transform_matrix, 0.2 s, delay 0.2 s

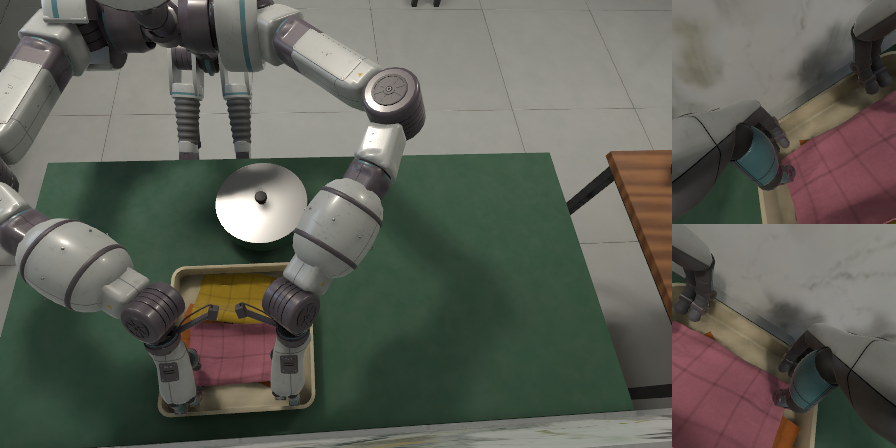R 923 90 852, -9 1 -100, 100 2 -9, 32, tips 21 32 153, 30 84 155, 6 84 155. L 917 292 851, -9 0 -100, -100 -2 9, 32, tips 21 -32 153, 30 -84 154, 6 -84 154. Base. Camera 1017 345 1850, -42 7 -90, 4 100 5
right matrix: -0.022 0.996 -0.086 0.923 1.000 0.023 0.008 0.090 0.010 -0.086 -0.996 0.852; gripper: 0.032; thumb: 0.021 0.032 0.153; index: 0.030 0.084 0.155; middle: 0.006 0.084 0.155
left matrix: 0.016 -0.996 -0.089 0.917 -1.000 -0.016 0.004 0.292 -0.005 0.089 -0.996 0.851; gripper: 0.032; thumb: 0.021 -0.032 0.153; index: 0.030 -0.084 0.154; middle: 0.006 -0.084 0.154
base: 0.000 0.000 0.000

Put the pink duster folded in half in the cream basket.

right matrix: -0.022 0.997 -0.080 0.926 1.000 0.023 0.007 0.088 0.009 -0.080 -0.997 0.838; middle: 0.006 0.085 0.155
left matrix: 0.016 -0.997 -0.073 0.919 -1.000 -0.016 -0.001 0.292 0.000 0.073 -0.997 0.837
